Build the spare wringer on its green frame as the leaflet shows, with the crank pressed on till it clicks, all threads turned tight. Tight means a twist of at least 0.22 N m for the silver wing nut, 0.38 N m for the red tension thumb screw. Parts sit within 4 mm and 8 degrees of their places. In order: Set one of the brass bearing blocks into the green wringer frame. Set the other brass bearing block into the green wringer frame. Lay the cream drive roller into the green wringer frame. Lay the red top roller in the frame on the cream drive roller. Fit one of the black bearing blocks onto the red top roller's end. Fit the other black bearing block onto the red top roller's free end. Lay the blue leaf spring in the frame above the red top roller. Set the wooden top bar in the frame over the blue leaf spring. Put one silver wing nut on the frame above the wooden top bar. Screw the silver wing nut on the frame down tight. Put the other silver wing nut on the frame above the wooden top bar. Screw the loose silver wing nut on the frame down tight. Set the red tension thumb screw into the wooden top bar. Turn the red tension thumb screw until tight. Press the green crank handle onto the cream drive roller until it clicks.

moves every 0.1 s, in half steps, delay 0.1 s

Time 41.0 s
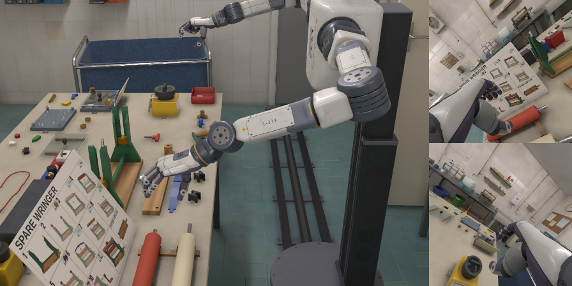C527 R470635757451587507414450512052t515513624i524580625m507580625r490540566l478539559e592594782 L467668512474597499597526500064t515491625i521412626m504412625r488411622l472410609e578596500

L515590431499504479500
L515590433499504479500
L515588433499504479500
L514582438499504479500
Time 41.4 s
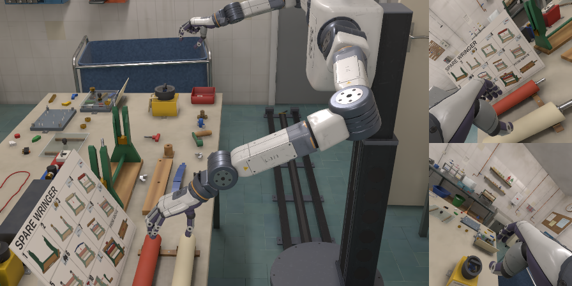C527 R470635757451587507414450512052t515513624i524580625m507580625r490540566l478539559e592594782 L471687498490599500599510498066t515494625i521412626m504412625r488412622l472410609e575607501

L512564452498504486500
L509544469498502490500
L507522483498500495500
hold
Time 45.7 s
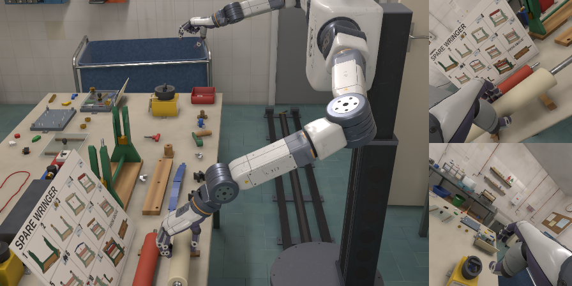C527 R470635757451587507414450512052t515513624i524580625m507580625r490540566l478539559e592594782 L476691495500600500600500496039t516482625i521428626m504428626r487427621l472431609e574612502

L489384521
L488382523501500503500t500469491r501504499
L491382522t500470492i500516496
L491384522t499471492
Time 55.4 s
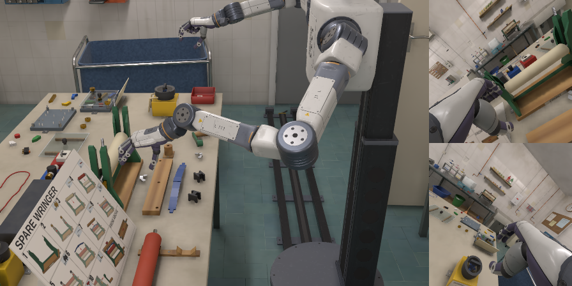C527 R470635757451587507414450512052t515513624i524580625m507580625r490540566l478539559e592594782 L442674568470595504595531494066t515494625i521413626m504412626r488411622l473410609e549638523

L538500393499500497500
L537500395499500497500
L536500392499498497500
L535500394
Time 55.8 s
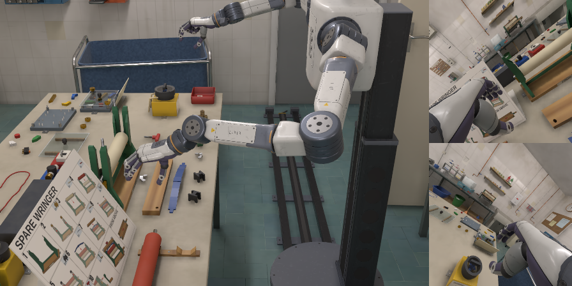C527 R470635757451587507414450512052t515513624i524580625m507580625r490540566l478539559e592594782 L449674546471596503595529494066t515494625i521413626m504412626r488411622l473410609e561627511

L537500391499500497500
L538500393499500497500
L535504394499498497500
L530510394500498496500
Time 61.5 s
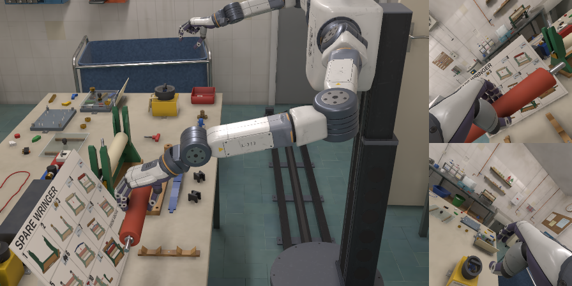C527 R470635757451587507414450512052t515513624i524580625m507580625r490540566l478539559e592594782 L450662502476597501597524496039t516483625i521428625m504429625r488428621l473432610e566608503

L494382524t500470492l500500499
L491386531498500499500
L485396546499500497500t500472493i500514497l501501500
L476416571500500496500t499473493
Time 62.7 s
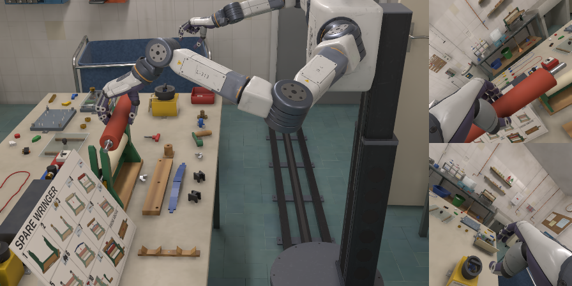C527 R470635757451587507414450512052t515513624i524580625m507580625r490540566l478539559e592594782 L436627543486599501599514496040t515483625i521428625m504428626r487428622l473432609e539609516

L463494609499502493500
L463494609498500495500
L466494609498500495500
L466498609499500493500
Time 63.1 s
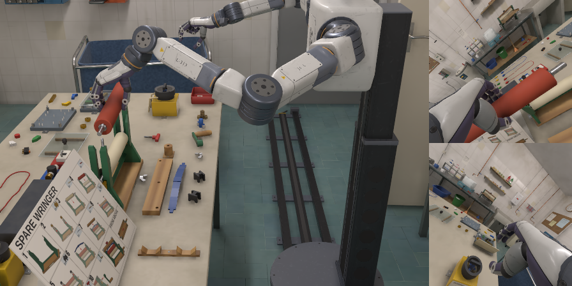C527 R470636757451587507414451512052t515513624i524580625m507580625r490540566l478539559e592594782 L427627568492600500600508495040t515483625i522428625m504428626r487428622l473432609e524609530

L466508609499500493500e445488584
L467526602499500493500e458496580
L470546593500500496500e466506575
L475566579500500496500e477518567
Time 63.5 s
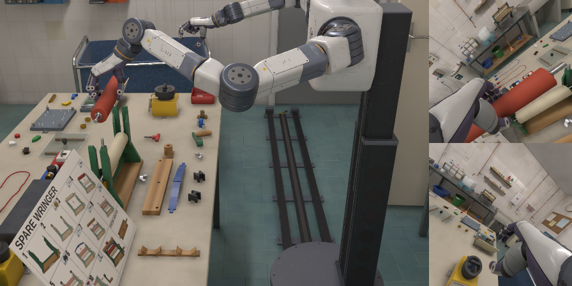C527 R470636757451587507414450512052t515513624i524580625m507580625r490540566l478539559e592594782 L419630590497600500600503495040t515483625i522428625m504428626r487428622l473432609e512608547

L480576564e484526557
L486568549499500497500e489520546
L491550531
L494526520
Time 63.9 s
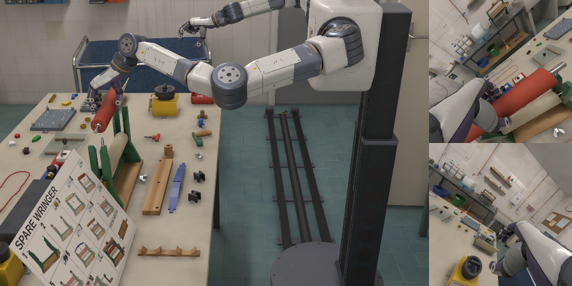C527 R470636757451587507414450512052t515513624i524580625m507580625r490540566l478539559e592594782 L414645604500600500600500495040t515483625i522428625m504428626r487428622l473432609e508612560

hold
hold
hold
hold
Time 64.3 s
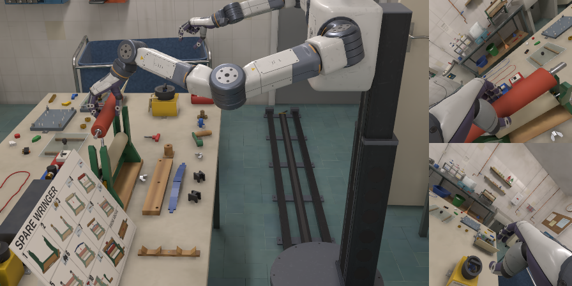C527 R470636757451587507414450512052t515513624i524580625m507580625r490540566l478539559e592594782 L413650607500600500600500495040t515483624i522428625m504428626r487428622l473432609e508614562

hold
Lt499473493i499513497l501501500
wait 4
L504492502
hold
hold
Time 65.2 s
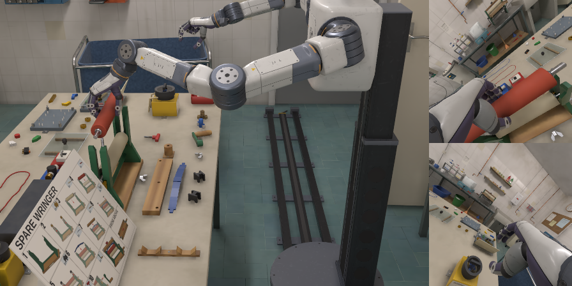C527 R470636757451587507414450512052t515513624i524580625m507580625r490540566l478539559e592594782 L413649607500600500600500495040t515483624i521428625m504428626r487428622l473432609e508614562

hold
L501506498501504498500
L501518498503506499500
L501532498
L500534500
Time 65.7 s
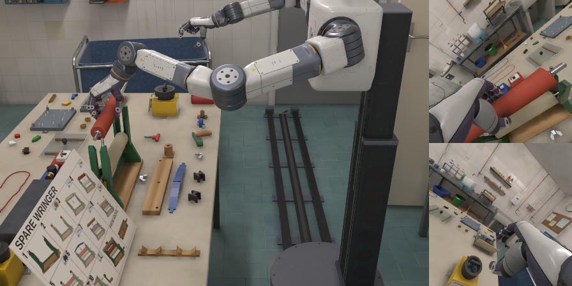C527 R470636757451587507414450512052t515513624i524580625m507580625r490540566l478539559e592594782 L414651607501600500600499494040t515483624i521428625m504428626r487428622l473432609e508615562

L502538501
L504538502
L504544500
L502550501
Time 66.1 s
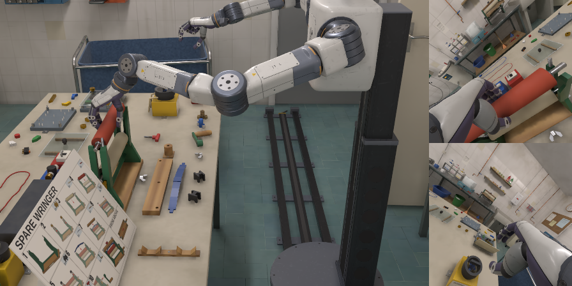C527 R470636757451587507414450512052t515513624i524580625m507580625r490540566l478539559e592594782 L413660607501600501600499493040t515483624i521428625m504428626r487428622l473432609e509619562

L502552501
L502552501
L502538501t500474494m500509497r501504499l499500500
L503524499
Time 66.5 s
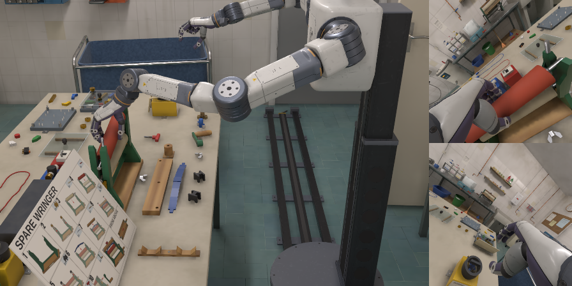C527 R470636757451587507414450512052t515513624i524580625m507580625r490540566l478539559e592594782 L413670607501600501600499493040t515482624i521428625m504427626r487427622l474433609e510624564

L503508499
Lt499475494r500502500l499501500
hold
hold
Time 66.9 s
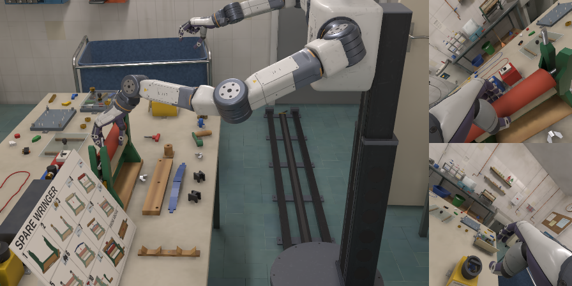C527 R470636757451587507414450512052t515513624i524580625m507580625r490540566l478539559e592594782 L413675607501600501600499493040t515483624i521428626m504428626r488428622l473432609e511625565

L503502499t499487498i500507499m500504499r500501500l500501500
Lt501500500i501500500m500501500r500501500l501500500
Lt500502500i500498500m500498500r500498500l500498500
Lt500504500i500496500m500496500r500496500l500496500
Lt500509499i499490499m500489499r500491500l499486500
Lt500510500i500487500m500486499r500487500l499479499
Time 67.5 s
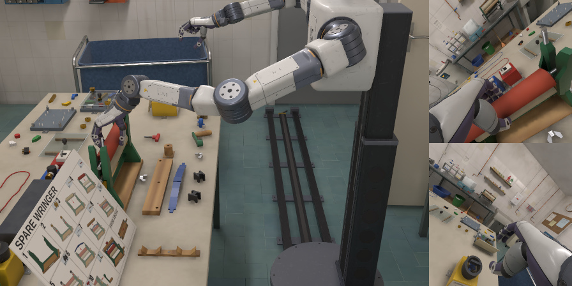C527 R470636757451587507414450512052t515513624i524580625m507580625r490540566l478539559e592594782 L414676607501600501600499493045t515485625i521425626m503425626r488425622l474430609e511625565

Lt500506500i500491500m501491499r500490500l499485500
Li500497500l500494500
Lt500499500r500499500
Lm500501500l500501500
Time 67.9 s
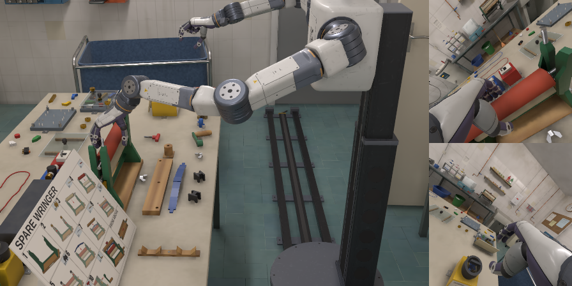C527 R470636757451587507414450512052t515513624i524580625m507580625r490540566l478539559e592594782 L414676607501600501600499493066t515494624i521413626m504413625r488413622l473410609e511626565

hold
Ll499499500
Ll499498499
hold
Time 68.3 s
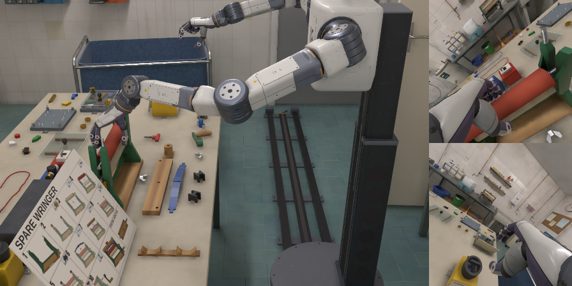C527 R470635757451587507414450512052t515513624i524580625m507580625r490540566l478539559e592594782 L414676607501600501600499493064t515493624i521414626m504414625r488413622l473414610e511626565

L500492500l500498499
L500476500l499495499
L498460499l499495499e494478490
L500450500l499497499
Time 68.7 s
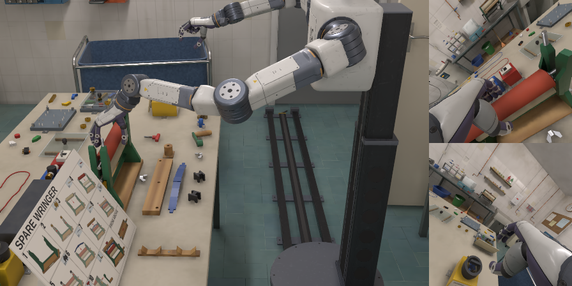C527 R470635757451587507414450512052t515513624i524580625m507580625r490540566l478539559e592594782 L414675607501600501600499493064t515493624i521414626m504414625r488413622l473414610e511625565

L500450500l500501500
L502462501l500499500
L500476500l499497499
hold
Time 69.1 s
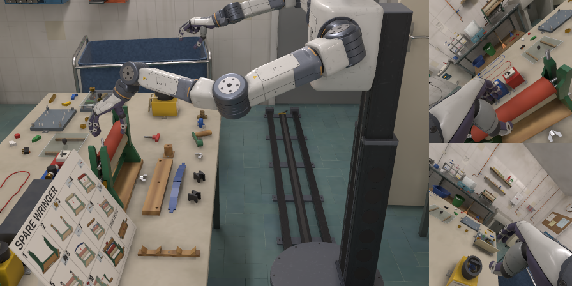C527 R470635757451587507414450512052t515513624i524580625m507580625r490540566l478539559e592594782 L414664607501600501600500493064t515493624i521414626m504414625r488413622l473413610e510621563

Ll499498499
hold
hold
Ll499496499
hold
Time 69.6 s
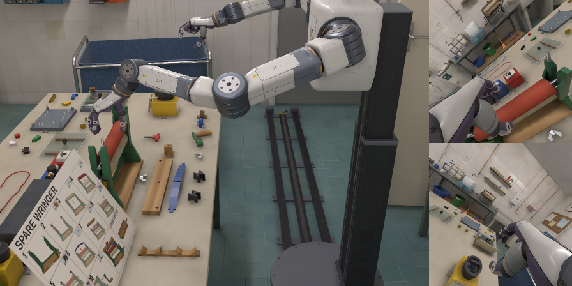C527 R470635757451587507414450512052t515513624i524580625m507580625r490540566l478539559e592594782 L414663607501600501600499493064t515493624i521414626m504414625r488413622l473413610e510620563

L497502501l499497499
Ll500501500
hold
hold
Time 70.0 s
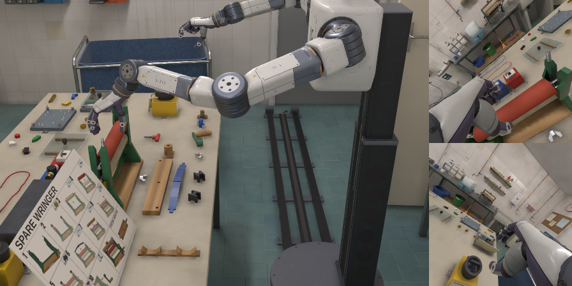C527 R470635757451587507414450512052t515513624i524580625m507580625r490540566l478539559e592594782 L414664607501600501600499493064t515493624i521414626m504414625r488413622l472410609e509620563

hold
Lt500502500i500497500m500499500r500501500
Lt500508501i501491501m500494501r500516496l501507501
Lt500514500i502488501m501487501r501539478l504530497
Lt500516499i503485499m502483500r502541459l507549475
Lt500511498m502487499r502528455l505539455
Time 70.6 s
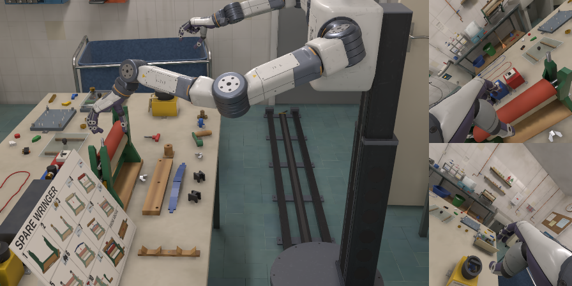C527 R470635757451587507414450512052t515513624i524580625m507580625r490540566l478539559e592594782 L414663607501600501600499493086t515504625i522402626m505404627r488444608l475433609e509620563

Lr501509472l502516457
Li500497499
Lr500500497l500499495
L503500499t500495502i500506501m500505500r500499495l500500497
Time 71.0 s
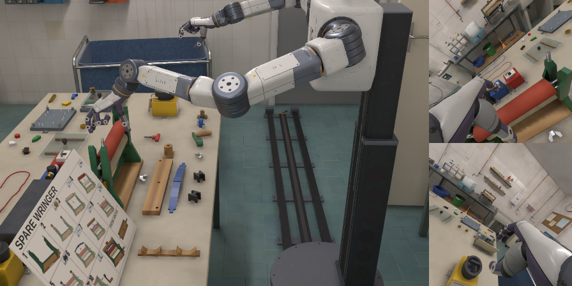C527 R470635757451587507414450512052t515513624i524580625m507580625r490540566l478539559e592594782 L414663607501600501600499493096t515512623i524395625m506394625r490461571l479461562e509620563

L522500500506496501500t500489501i500512501m500512500l500500498
L549500501514490503500t500488501i500513500m500512500
L578502498522482505500t500489500i500510499m500511499
L598500499526478507500i500511500m500512500
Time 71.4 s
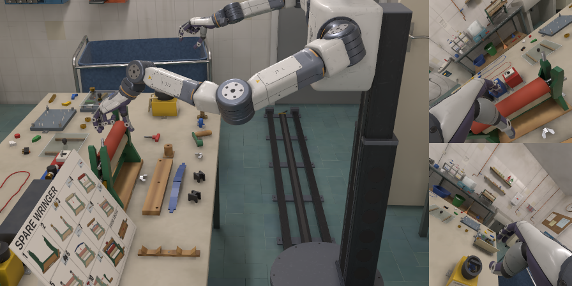C527 R470636757451587507414450512052t515513624i524580625m507580625r490540566l478539559e592594782 L420663607499600507600501498079t515502625i524408625m506406625r490460567l478461560e512623558

L606500499529478506500i500513500m500512500e565542414
L607500502530478507500t500497498i500511500m500512500e568538425
L609502503531476505500t500490500i500505500m500505500e571538433
L608504504531476505500t500488500i500502500m500504500e573536441
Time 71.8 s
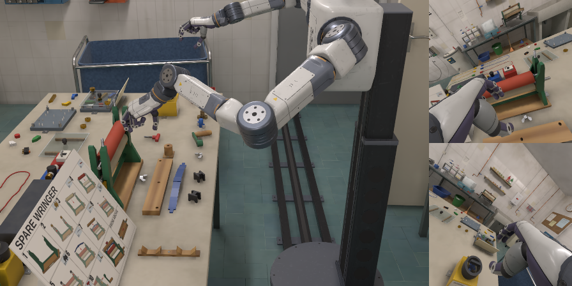C527 R470635757451587507414450512052t515513624i524580625m507580625r490540566l478539559e592594782 L442663608490596527599506515057t515494624i524423625m506421625r490460567l478461560e525632541

L609504503530476507500t500495500i500503500m500503500r500500499e574534448
L609506503530476507500t501483498i499511499m500511498r500500497l501499498e576530454
L606520504529478506500t500496500i500502500m500502500r500500499l501500500
L600536503527478505500t501481497i499506499m500507498r500500498l500500499
